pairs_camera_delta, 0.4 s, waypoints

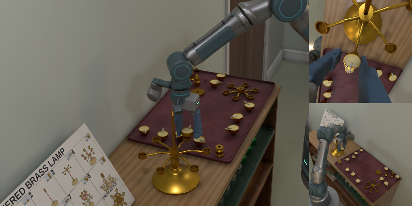R 92 96 1754, 5 85 52, -90 -19 40, 51. Base. Camera 1961, -6 -86 -51

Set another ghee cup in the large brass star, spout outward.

position x=-7 y=-37 z=-5 rotation rx=+0.0 ry=+0.0 rz=+0.0 | base forward=+0 left=+0 turn_left=+0.0
